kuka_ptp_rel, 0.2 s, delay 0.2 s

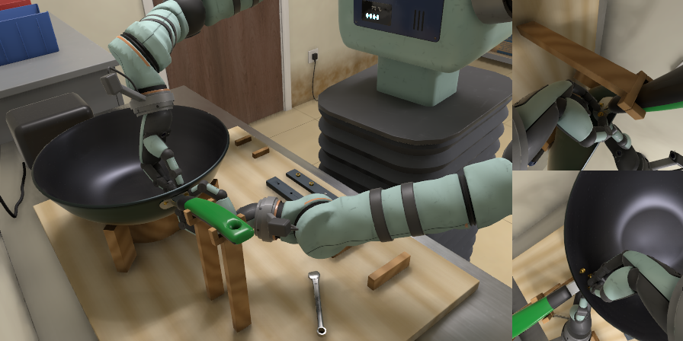R joints 72 36 -56 75 107 -82 154, 580 -17 1017, 3 89 -46, 24 -46 -86, 0, tips 10 38 102, 18 44 104, 3 48 104. L joints 55 37 -73 78 -115 -24 -2, 579 -4 1006, 33 -72 61, -50 42 76, 6, tips 15 -25 90, 16 -51 92, 5 -36 58. Torso joints 301. Base. Camera 831 484 1397, -52 -65 -56, -75 66 -7

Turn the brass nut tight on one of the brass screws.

R: PTP_REL {A1 0.04, A2 -0.03, A3 -0.03, A4 0.05, A5 -0.03, A6 -0.01, A7 0.11}
L: PTP_REL {A1 4.51, A2 0.92, A3 -5.48, A4 0.23, A5 -0.78, A6 -1.57, A7 10.28}
L: GRIP(6.0)
L: SET_middle({middle_x 0.0, middle_y 0.0, middle_z 1.0})
